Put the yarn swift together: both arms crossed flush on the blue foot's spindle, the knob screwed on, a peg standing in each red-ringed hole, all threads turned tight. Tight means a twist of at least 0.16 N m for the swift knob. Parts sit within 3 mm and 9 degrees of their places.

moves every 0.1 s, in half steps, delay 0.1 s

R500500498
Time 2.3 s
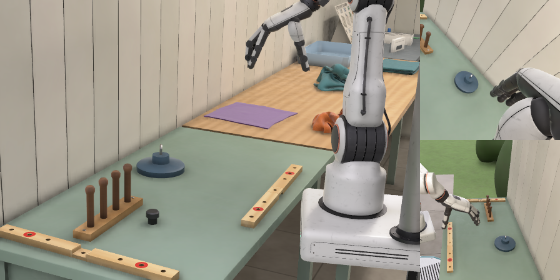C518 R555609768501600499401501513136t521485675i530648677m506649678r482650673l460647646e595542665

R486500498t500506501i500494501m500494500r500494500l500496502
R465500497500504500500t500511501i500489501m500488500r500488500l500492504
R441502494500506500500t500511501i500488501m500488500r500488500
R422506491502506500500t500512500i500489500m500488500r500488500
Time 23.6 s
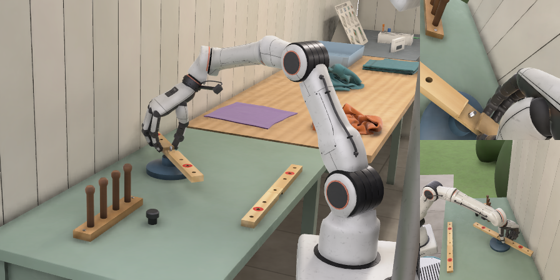C518 R472675766497600507408500461030t521539676i529591678m506590677r482589672l461589655e565592699

R502504498
R502502498
hold
R502498498t502525493
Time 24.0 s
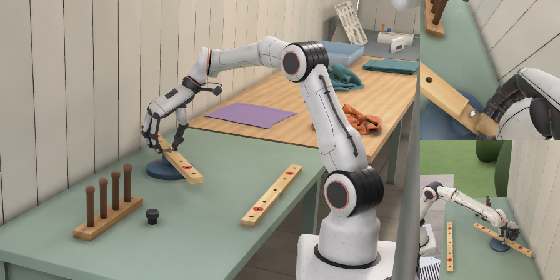C518 R472676766497600507408500461030t521539676i529590678m506590677r482589672l461589655e565592699

hold
hold
Rt501513497i500493498m500497499r500499500
Rt499500500i500499500m500500501r500501500
Rt500499500i500501500m500501500l500501500
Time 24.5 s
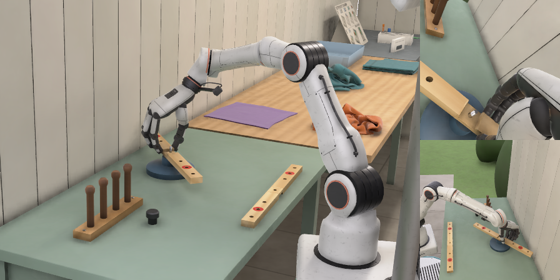C518 R472676766497600507408500461030t521539676i529591678m506590677r482589672l461589655e565592699

R502496498t499499500i500502500m500502500r500502500l500502500
R502480498t500499500i500502500m500503500r500503500l500503500
R504458497500502500500t500498500i500503500m500503500r500503500l500504500
R511440492500512500500t500494500i500507500m500507500r500510500l500511500
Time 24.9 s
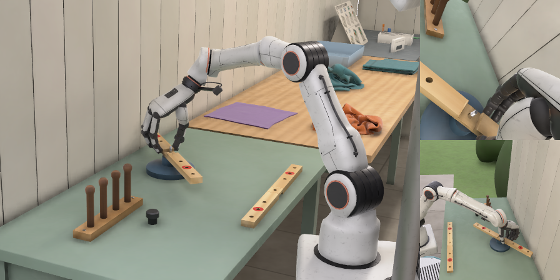C518 R472675766497600507408500461035t521536677i529593678m506593678r482591672l461590655e565592699

R520440485500526500500t500496500l500512500
R533458473500546500500m500505500l500510500
R541480464498562500500
R545492459498566500500i501501500
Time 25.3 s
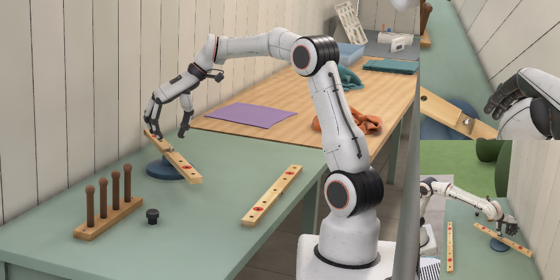C518 R476664763499600507402500480046t521532677i529600678m506600678r482601673l461603655e572585690

R545494461500564500500
R542494466500558500500
R536494471500552500500
R532498471500548498500
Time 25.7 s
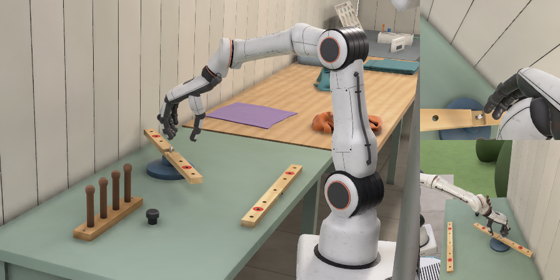C518 R485663755501600505404499528047t521532677i530601678m506600678r482601673l461604655e585577671

R532500471500546498500
R533500473502546498500
R533500473502546498500
R533500473500546498500
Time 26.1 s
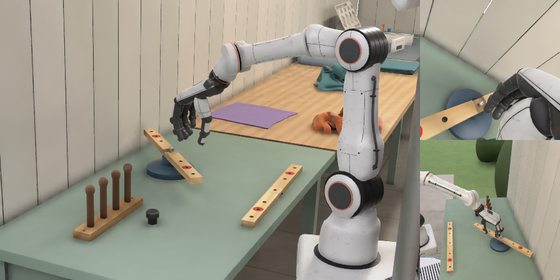C518 R492663750502600504417499556047t521532677i530601678m506600678r482601673l461604655e593576661

R531500475500546498500
R533502473500548498500
R536504469500556498500
R542504468500562498500
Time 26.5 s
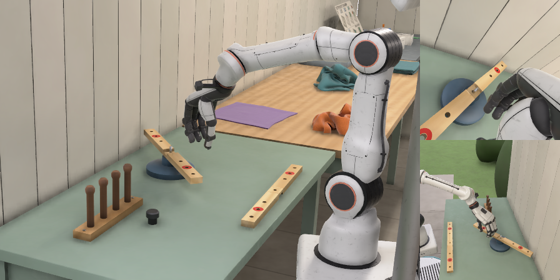C518 R500663744503600502446499584047t521532677i530601678m506600678r482601673l461604655e600576655

R544504466500566498500
R546506465498568498500
R547508463498570498500
R549510461497570496500
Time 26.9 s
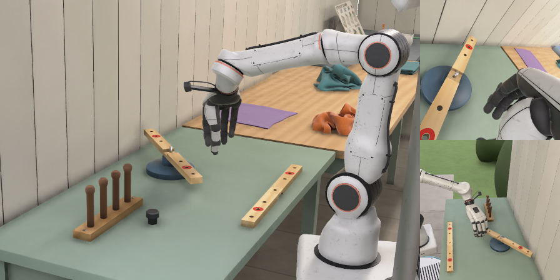C518 R508663737502600501486499599047t521532677i530601678m506600678r482601673l461604655e604576654

R547510461497570496500
R547512461497570496500
R547512463495570497500
R547512463495570497500
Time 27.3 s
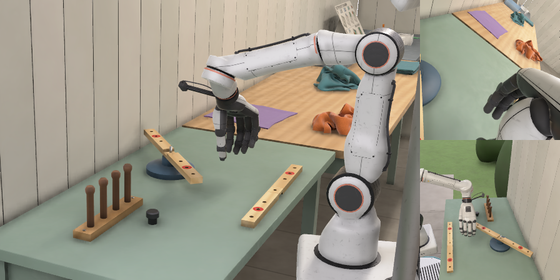C518 R518665729500600501538499592047t521532677i530601678m506600678r482601673l461604655e601576656

R547514461495570497500
R547516461497570496500
R547516461497570496500
R547516461498572498500
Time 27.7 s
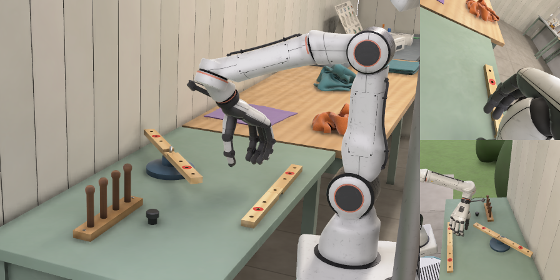C518 R530668720500600500583500555047t521532677i530601678m506600678r482601673l461604655e597576658

R547518461498572498500
R549522461496572499500
R547522461496570499500
R547522461498568498500
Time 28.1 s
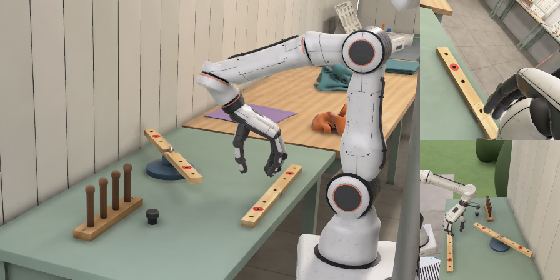C518 R538671713499600501599501512047t521532677i530601678m506600678r482601673l461604655e595576659

R538528468497554496500
R525532480498538498500
R513524490498520498500
hold
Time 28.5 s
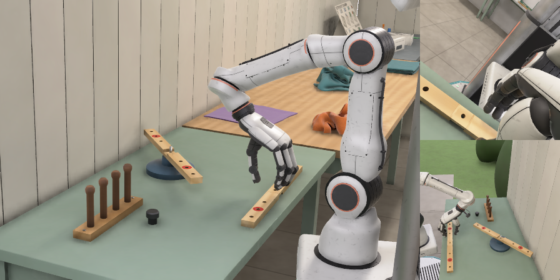C518 R548678705499600501594501465047t521532677i530601678m506600678r482601673l461604655e596576659

hold
hold
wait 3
R500502502
hold
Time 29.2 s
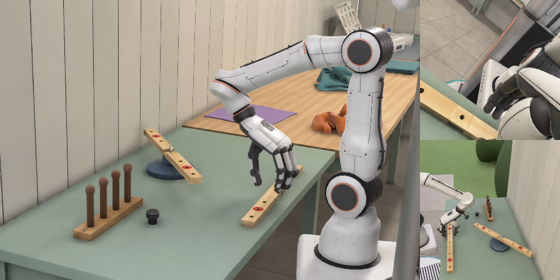C518 R548679705500600500593500462047t521532677i530601678m506600678r482601673l461604655e595576659

hold
hold
R506512499
R510526499
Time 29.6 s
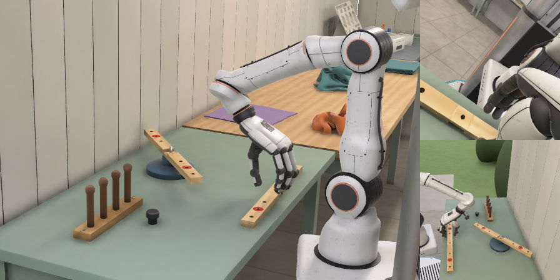C518 R548679705500600500593500462047t521532677i530601678m506600678r482601673l461604655e595576659

R510534499
R506534499
R502530500
R500522500
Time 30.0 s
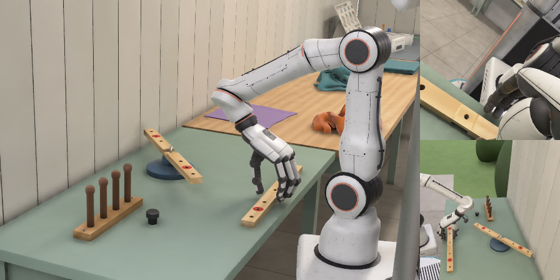C518 R550685705500600500593500462047t521532677i530601678m506600678r482601673l461604655e594576660

R500512500
hold
hold
R500504500t501505500i500496500m500496500r500495500l500496500
R500502500
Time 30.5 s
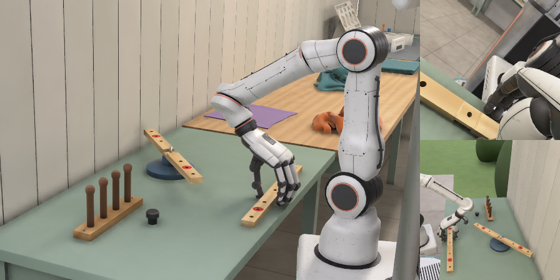C518 R550688705500600500593500462047t521532677i530601678m506600678r482601673l461604655e593576661

Rt500506500m500496500r500495500l500496500
Rt500505500i500495500m500496500r500495500l500495500
Rt500501500i500495500m500496500r500495500l500495500
Ri500495500m500496500r500495500l500495500
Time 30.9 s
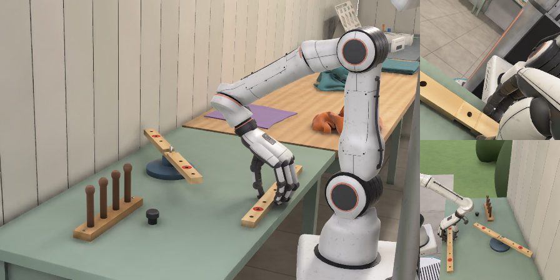C518 R550688705500600500593500462039t521536677i530597678m506596678r482595673l461599656e593576661

Rt500499500i500494500m500496500r500495500l500494500
Ri500494500m500496501r500495500l500494500
Ri500494500m500495500r500501500l500494499
Ri500493500m500499500l500494500
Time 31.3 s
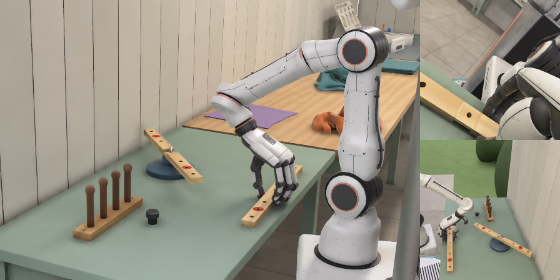C518 R550688705500600500593500462036t521535677i530593679m506590678r482589673l461591655e593576661

Ri500492499l500494500
Ri499491499l500495500
Ri499494499l501494500
R498500500t501513498i499493498m500496499r500499500l501501500
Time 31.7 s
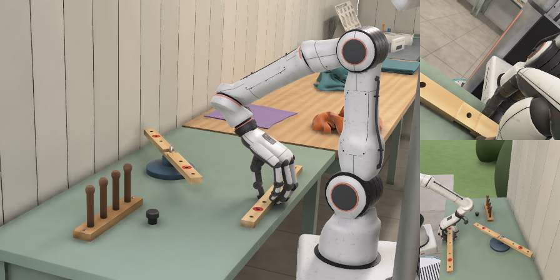C518 R550688705501600500593499462034t521534677i530589679m506590678r482592673l460584655e593576661

R498486500t502523494i499489496m500494498r500497499
R498468500t503531491i499485494m500493497r500496499
R498446502500496502500t502529492m500493497
R495436507500488500500i500482494m500491497l500499500
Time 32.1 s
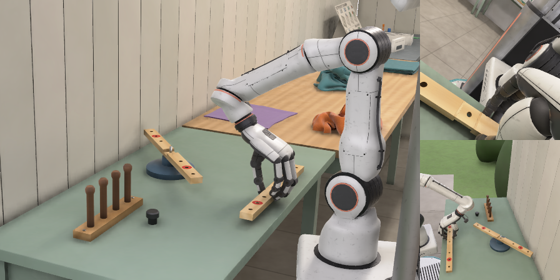C518 R550683705500600500593500463030t522538676i529590679m506589678r482589672l461585655e594576660

R486442514500472500500
R476454519502456500500
R471460524502448500500
R471462524502446500500
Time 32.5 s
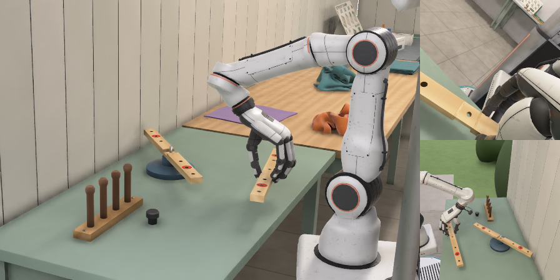C518 R546672708499600500599501487030t522538677i531589678m505589678r482589672l461584655e598576657

R471464526502446500500
R471464524504446499500
R469466527504446499500
R470466529502446502500
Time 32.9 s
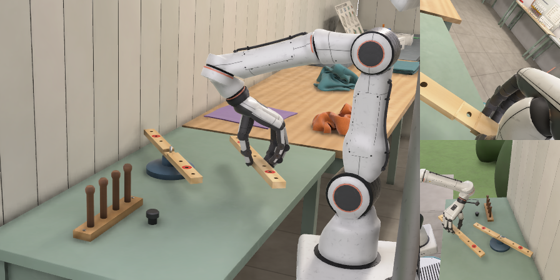C518 R540664714500600500596500527030t522538677i531589678m505589678r482589672l461584655e600576657

R468468529502448502500
R466470529502446502500
R462474534503446504500
R461474536503446504500
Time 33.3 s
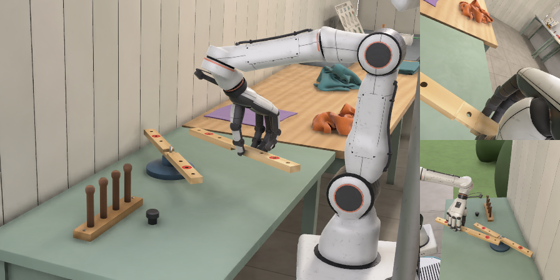C518 R533659719500600499581500559030t522538677i531589678m505589678r482589672l461584655e603576655

R459478538505446503500
R457480540505448503500t500528492
R454484543503448504500
R450486543503446504500
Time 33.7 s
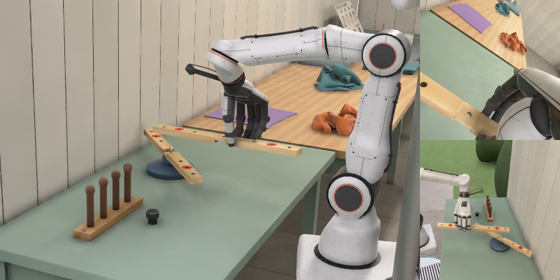C518 R523654729500600500546500589030t522538677i531589678m505589678r482589672l461584655e606576654

R448490548503446506500
R444492550503446506500
R441494555503446506500
R435498558503448506500
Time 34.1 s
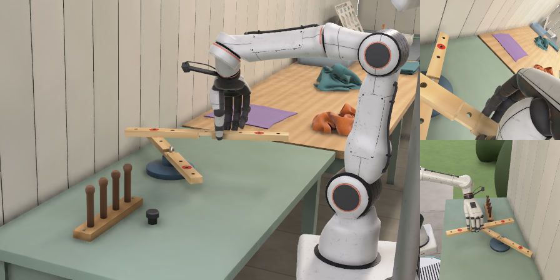C518 R511653739500600499506501600030t521538677i531589678m505589678r482589672l461584655e604576654

R425506567503450506500
R419514572503454506500
R423524569503466506500
R434528562503478506500
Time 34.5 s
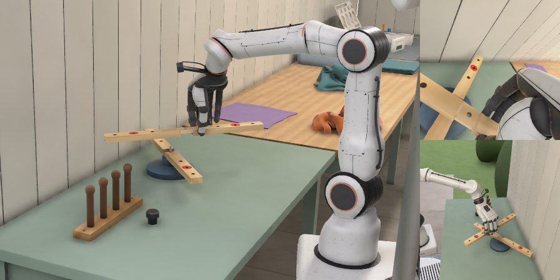C518 R495655753500600498470502595030t521538677i531589678m505589678r482589672l461584655e593576661

R454532543503486506500
R473530526503492506500
R488516512
R499504504501502506500
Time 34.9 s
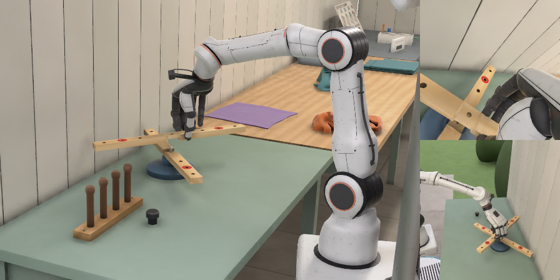C518 R485662761500600499460501592030t521538677i531589678m505589678r482589672l461584655e583577669

R502498500
hold
hold
hold
hold
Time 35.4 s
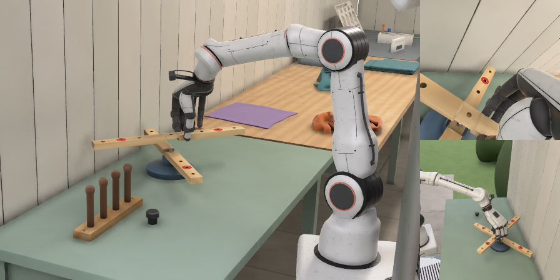C518 R485662761498600499461500592030t521538677i531589678m505589678r482589672l461584655e583577669

R502496498
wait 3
R502510502498502502500
R502520502499504504500
R502524502
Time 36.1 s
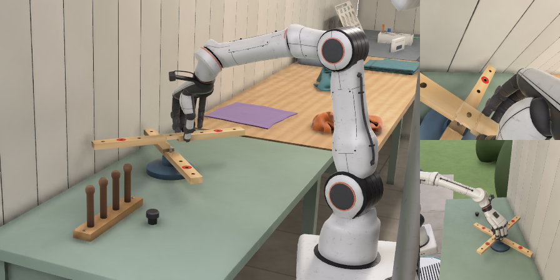C518 R485663761497600499462500592030t521538677i531589678m505589678r482589672l461584655e583577669

R500520500500502502500
R500516500
R502514498
R502514498
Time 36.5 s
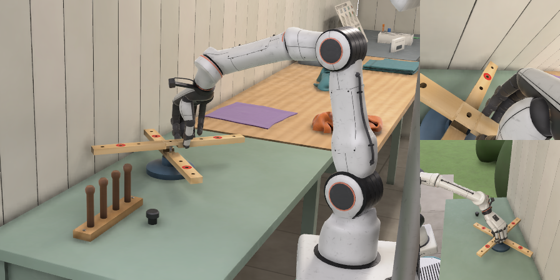C518 R485668762496600498463500593030t521538677i531589678m505589678r482589672l461584655e582578670

R500516500
R500516500t500527493r500497499
R502516500
R502516498
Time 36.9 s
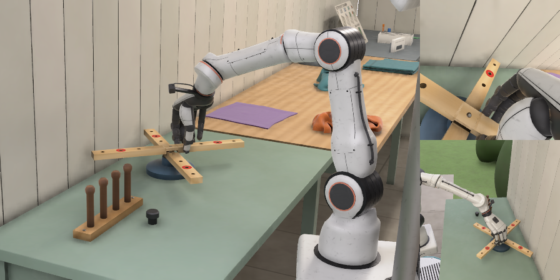C518 R485673762496600498463500593030t521537677i531589678m505589678r482589672l461584655e581578671

R502518498
R502514498
hold
hold
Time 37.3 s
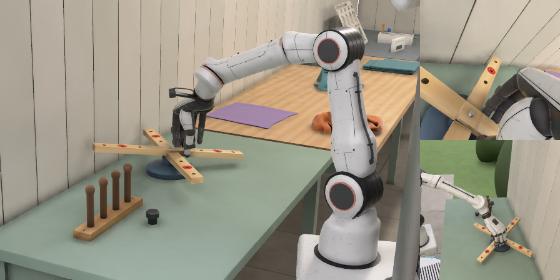C518 R485676762496600498463500593030t520537677i531588678m505589678r482588672l461584655e581578671

hold
hold
hold
R500496498501500496500
R498494498503500490500
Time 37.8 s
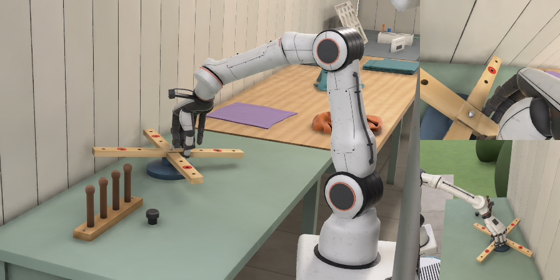C518 R485676762496600498463500593030t520537677i531588678m505589678r482588672l461584655e580578671

R496492499504500487500
R496494499505500489500t502528492i498484495m501491496r501499500
R498498498503500494500
hold
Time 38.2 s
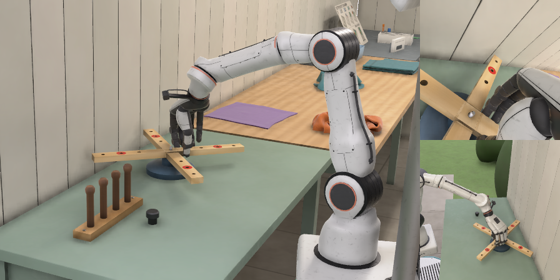C518 R485675762504600501464500593030t520537677i530588678m505589678r482589672l461584655e578579672

R502500498
R502500500
hold
hold
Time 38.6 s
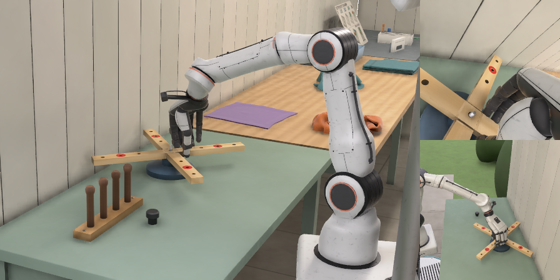C518 R485676762505600502463500593030t520537677i529588678m506589678r483589672l461584655e577579672

hold
R502500498t501515497i500492498m500495499r500499500
Rt499500500i500499500m500499500r500500501
Rt500499500i500501500m500501500r500501500l500501500
R500496500t500499500i500502500m500502500r500502500l500502500
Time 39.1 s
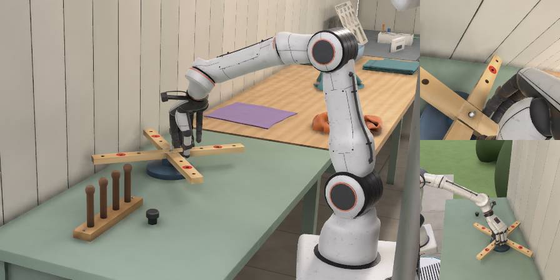C518 R485676762505600502463500593031t520537677i530589679m506589678r483589672l461584655e577579672

R502480498t500499500i500502500m500502500r500503499l500503500
R504460497500498500500t500498500i500503500m500503500r500504500l500504500
R508440487500488500500t501494499i500510499m500509499r500509500l501510500
R519438475500478500500t501497499i500509499r500508500l501512500
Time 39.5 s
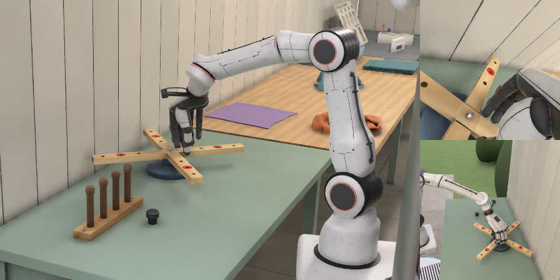C518 R485672761505600502463500593036t520534677i530592679m506592678r483592672l461587655e579579671

R531456459500464500500t501499500m500506500l500512500
R539480446498452500500t501502500i500501500r500502500l499509500
R542492442496448503500
R541492446496450503500
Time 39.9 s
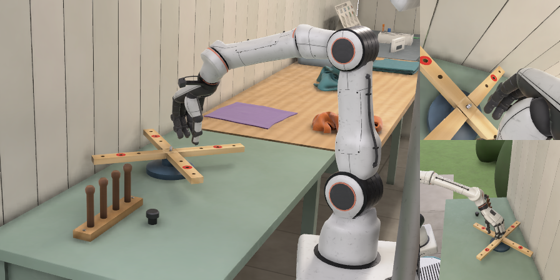C518 R489663755505600503445500583048t521531677i530601678m506600678r483600672l462600655e590576664

R539492446498452500500
R535492445498452500500
R532494441496450501500
R530494439496448501500
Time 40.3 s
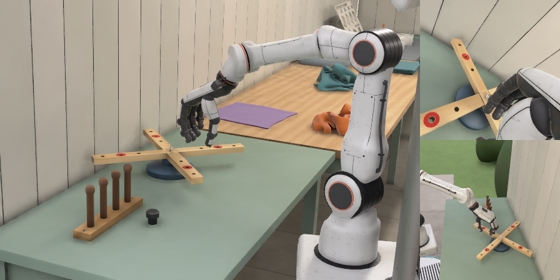C518 R497661743503600505418500557046t521532677i530600678m506600678r483600672l461604655e600576654

R526496428496444501500
R523498416494438501500
R515500403494434499500
R505502394494432499500
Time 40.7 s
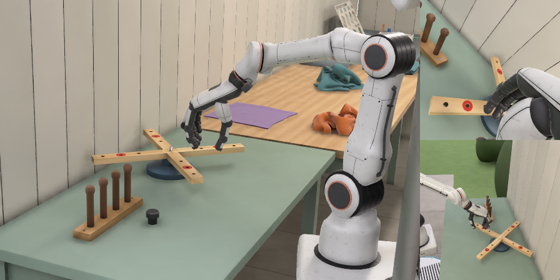C518 R504660726500600505401499513046t521532677i530600678m506600678r483600672l461604655e605577648

R492506388494432499500
R482508383494432497500
R469512383494438497500
R458512387494444497500
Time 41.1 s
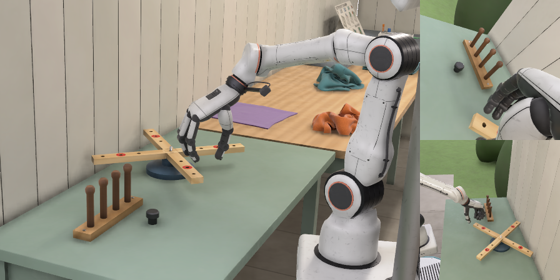C518 R503661702499600504407500463046t521532677i530600678m506600678r483600672l461604655e607577648

R445516395494452499500
R432520403494462499500
R423522412494472499500
R414522421496480501500
